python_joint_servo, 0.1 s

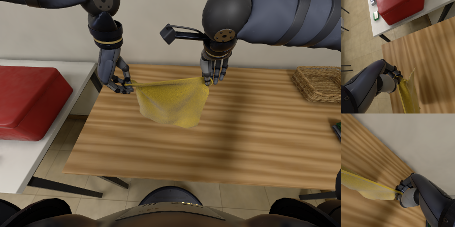R joints 109 35 -89 120 80 -102 90, 451 -114 286, -15 -11 -98, 98 -18 -13, 0, tips 13 46 121, 21 56 126, 3 54 125, -12 49 122, -27 51 109. L joints 139 30 -128 111 126 -78 168, 450 126 286, 16 -47 -87, 27 -83 50, 0, tips 15 -54 119, 24 -59 126, 3 -56 124, -13 -51 122, -27 -54 109. Torso joints 683. Base. Head 0 55. Camera 121 0 584, 57 0 -82, 0 -100 0
right.servo_j([1.894, 0.603, -1.548, 2.102, 1.395, -1.775, 1.569])
right.gripper.move(0.000)
right.move_thumb(0.013, 0.046, 0.121)
right.move_index(0.021, 0.056, 0.126)
right.move_middle(0.003, 0.054, 0.125)
right.move_ring(-0.012, 0.049, 0.122)
right.move_little(-0.027, 0.051, 0.109)
left.servo_j([2.430, 0.521, -2.231, 1.935, 2.200, -1.357, 2.940])
left.gripper.move(0.000)
left.move_thumb(0.015, -0.054, 0.119)
left.move_index(0.024, -0.059, 0.126)
left.move_middle(0.003, -0.056, 0.124)
left.move_ring(-0.013, -0.051, 0.122)
left.move_little(-0.027, -0.054, 0.109)
torso.move(0.683)
base.move(0.000, 0.000, 0.000)
head.move(-0.002, 0.960)

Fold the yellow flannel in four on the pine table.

right.servo_j([1.847, 0.607, -1.572, 2.092, 1.365, -1.747, 1.561])
right.move_thumb(0.020, 0.076, 0.102)
right.move_index(0.020, 0.032, 0.115)
right.move_middle(0.005, 0.044, 0.120)
left.servo_j([2.385, 0.494, -2.249, 1.932, 2.156, -1.337, 2.930])
left.move_thumb(0.021, -0.077, 0.103)
left.move_index(0.019, -0.034, 0.115)
left.move_middle(0.005, -0.047, 0.120)
base.move(0.000, 0.000, -0.001)
head.move(-0.002, 0.957)
